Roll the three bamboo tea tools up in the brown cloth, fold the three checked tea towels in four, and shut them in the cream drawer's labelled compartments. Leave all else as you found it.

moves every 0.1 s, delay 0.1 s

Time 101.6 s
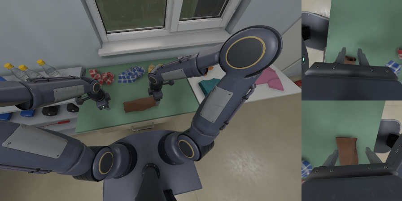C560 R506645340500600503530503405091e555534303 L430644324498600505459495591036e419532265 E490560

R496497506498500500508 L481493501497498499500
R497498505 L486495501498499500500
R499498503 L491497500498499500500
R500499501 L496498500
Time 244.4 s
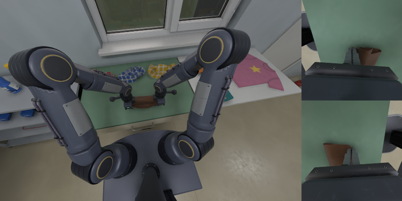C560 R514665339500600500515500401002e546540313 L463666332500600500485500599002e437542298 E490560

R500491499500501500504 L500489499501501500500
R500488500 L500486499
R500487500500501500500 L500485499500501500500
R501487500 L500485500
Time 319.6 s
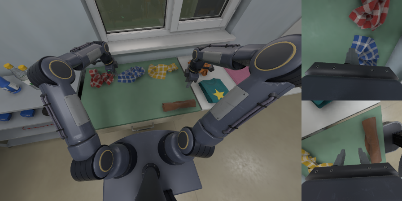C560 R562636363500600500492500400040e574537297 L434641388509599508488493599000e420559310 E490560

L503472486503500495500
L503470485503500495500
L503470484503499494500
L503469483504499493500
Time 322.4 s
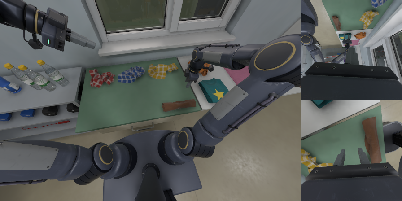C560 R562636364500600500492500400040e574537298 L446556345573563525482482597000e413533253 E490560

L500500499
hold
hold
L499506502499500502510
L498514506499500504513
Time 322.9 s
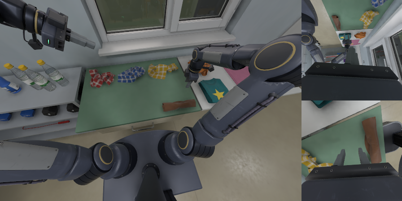C560 R562636364500600500492500400040e574537298 L446557345573563525482483597000e413533253 E490560

L497520509499500505500
L496523511499500506520
L495527513498500507500
L494531514498499509507
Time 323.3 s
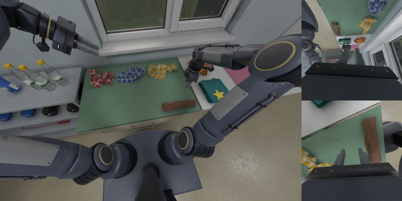C560 R562636364500600500492500400040e574537298 L444566350568570523484483597020e412534257 E490560

L494535516498499510500
L494536517499499510507
L493538518498500510500
L493539519498500510505
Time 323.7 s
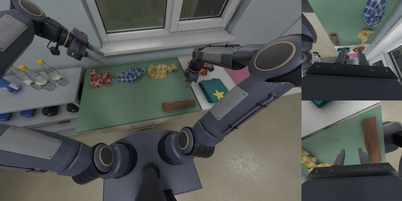C560 R562636364500600500492500400040e574537298 L441582357557579522485484598034e410536265 E490560

L494539519498499510500
L494539518498499511505
L494539519498500511500
L495537519498500510500
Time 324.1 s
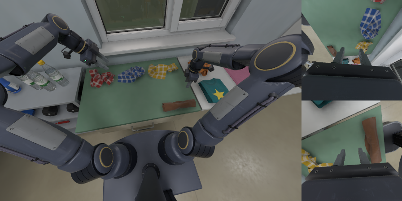C560 R562636363500600500492500400040e574537298 L439599366544588518487486598044e410539275 E490560

L495535518498499509500
L496533516498499508500
L496532516499500508500
L497531516499501508500
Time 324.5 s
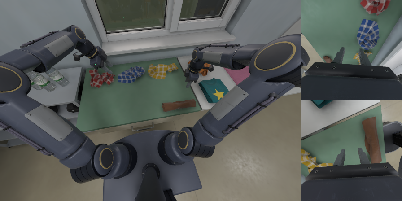C560 R562636363500600500492500400040e574537297 L437615373532594515488488599044e411544286 E490560

L497531516498501509500
L497531516498501509500
L497532518498501509500
L496532518498502508500
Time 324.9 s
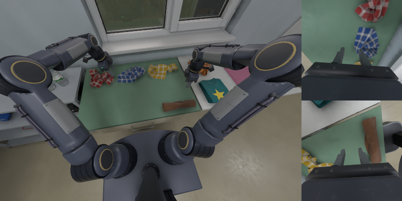C560 R562636363500600500492500400040e574537297 L435628381520597512492490599044e414550297 E490560

L496531517498502508500
L496530516498502508500
L498528515498502507500
L498527514498502506500
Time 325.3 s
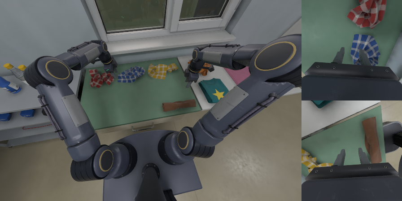C560 R562636363500600500492500400040e574537297 L434642389509599507496493600044e419559309 E490560

L498525512498502506500
L497523510499501505500
L498521507500501503500
L498517505500501502500
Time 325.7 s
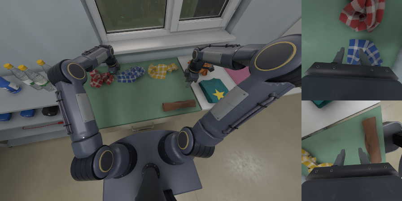C560 R562636363500600500492500400040e574537297 L433653394501600504499496600044e424568317 E490560

L498515503
L499513502
L500512501
L500511501
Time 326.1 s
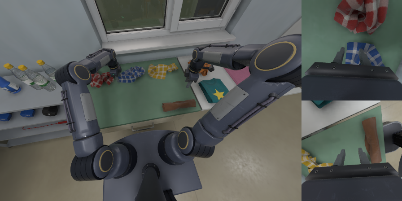C560 R562636363500600500492500400040e574537297 L432660396500600504500496600044e425573320 E490560

L499510500
L499508500
L500506500
L500505500
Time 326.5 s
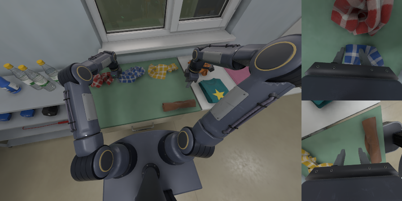C560 R562636363500600500492500400040e574537297 L432664396500600504499496600044e425575321 E490560

L500505499
L500504499
L500502499
L500502499
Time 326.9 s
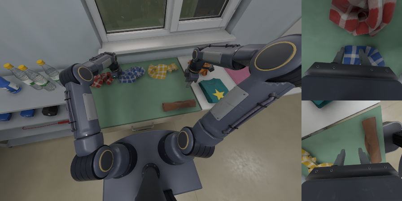C560 R562636363500600500492500400040e574537297 L432666397500600504499496600044e425576322 E490560

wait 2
L500503500500500500493
L500503501
L500502502500500500492
L500502502
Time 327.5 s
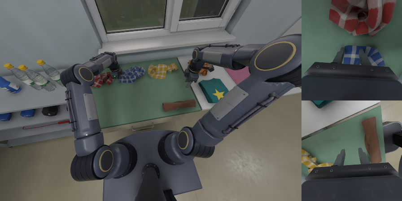C560 R562636363500600500492500400040e574537298 L432666397500600504499496600044e425577323 E490560

L500502502501500500492
L500502502
L500502503501500500494
L500502502
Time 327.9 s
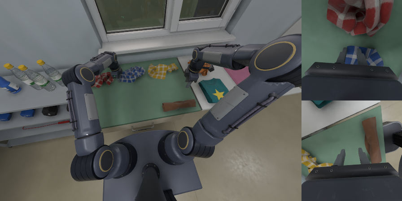C560 R562636363500600500492500400040e574537297 L432666398500600504499496600031e425578323 E490560

L500502502500500500495
L500502502
L501502502500500500492
L501502502
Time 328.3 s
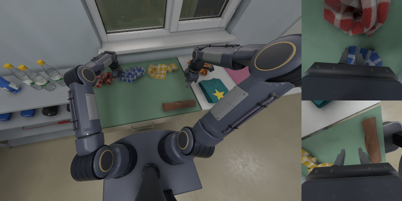C560 R562636363500600500492500400040e574537297 L432666400500600504499496600020e426580324 E490560

L500502502500500500497
L500502502500500500495
L500502502
L500502501
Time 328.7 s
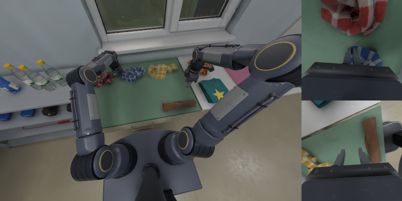C560 R562636363500600500492500400040e574537297 L432666401500600504499496600005e427581325 E490560

hold
L500502500
L500502500500500500497
hold
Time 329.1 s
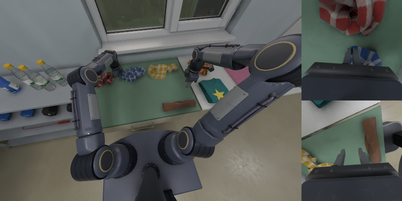C560 R562636363500600500492500400040e574537297 L432666402500600504499496600005e427582325 E490560

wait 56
L500499499
L500497499
L500494499
L499491499501500500508
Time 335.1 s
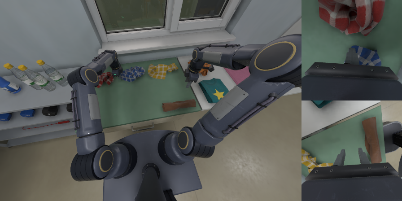C560 R562636363500600500492500400040e574537297 L432666402500600504499496600000e427582325 E490560

L499490499500501500500
L499489499499502500519
L499490500499503500500
L498489501499503500528
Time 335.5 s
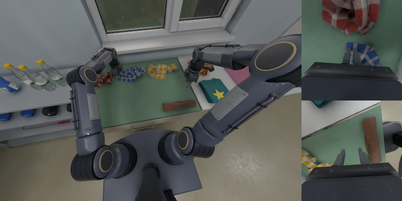C560 R562636363500600500492500400040e574537297 L432662402500600503501497600015e427581324 E490560

L498489500498504500500
L498490500498504500517
L498493500499503500500
L499495500499502500500
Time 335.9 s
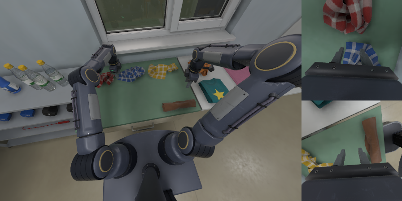C560 R562636363500600500492500400040e574537297 L431657402500600501506499600050e428582325 E490560

L500497500
hold
hold
L499499498
hold
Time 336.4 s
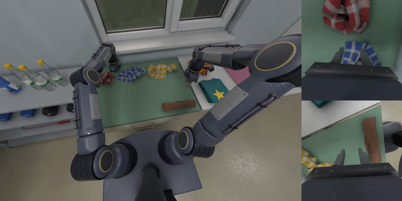C560 R562636363500600500492500400040e574537297 L431657403500600500508500600050e429583325 E490560

hold
L501503499
L501507499
L501511498500499500500
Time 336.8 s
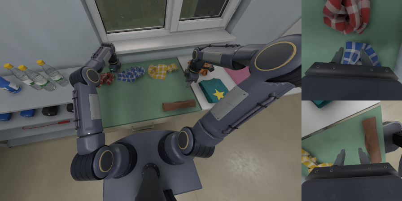C560 R562636363500600500492500400040e574537297 L431657403500600500508500600050e429583325 E490560

L501512498
L501512498500499500500
L500510499
L500509499
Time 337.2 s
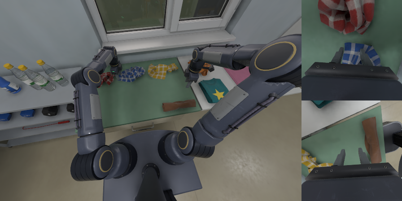C560 R562636363500600500492500400040e574537297 L432662402500600500506500600050e429585326 E490560

L500507499
L500505498
L499504499
L499503499
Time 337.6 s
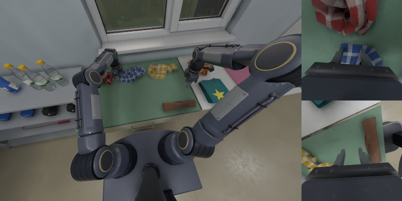C560 R562636363500600500492500400040e574537297 L432666402500600500506500600050e429586327 E490560

L500502499
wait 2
L500503499500500500493
L500503500
L500502501500500500492
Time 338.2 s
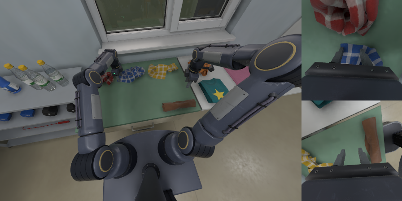C560 R562636363500600500492500400040e574537297 L432666403500600500506500600050e429587327 E490560

L500502502
hold
L500503501500500500492
L500503501
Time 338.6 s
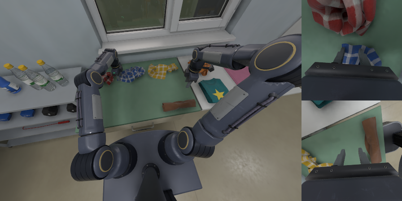C560 R562637363500600500492500400040e574537297 L432666404500600500506500600042e429588327 E490560

L501502501500500500492
L501502501
L500503501499500500497
L500503501
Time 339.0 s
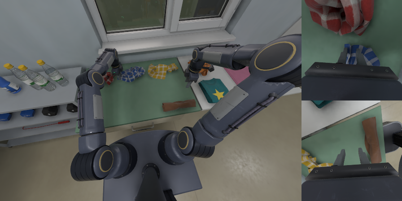C560 R562636363500600500492500400040e574537297 L432666405500600500506500600026e430590328 E490560

L500502501500500500500
hold
hold
hold
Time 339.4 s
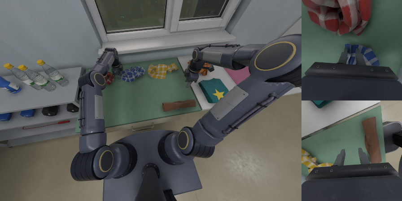C560 R562636363500600500492500400040e574537297 L432666406500600500506500600023e431592329 E490560

L500503499500500500495
hold
hold
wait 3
L500502498500500500495
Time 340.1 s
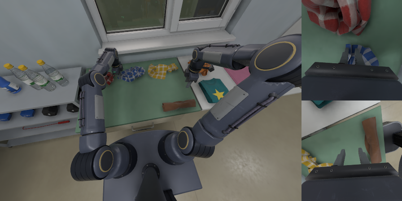C560 R562636363500600500492500400040e574537297 L432666406500600500506500600018e431592329 E490560

hold
hold
hold
L500503498499500500495
hold
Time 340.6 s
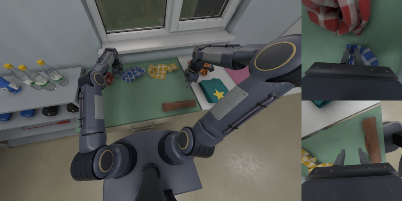C560 R562636363500600500492500400040e574537297 L432666406500600501506499600014e431591328 E490560

hold
hold
L500503498500500500497
hold
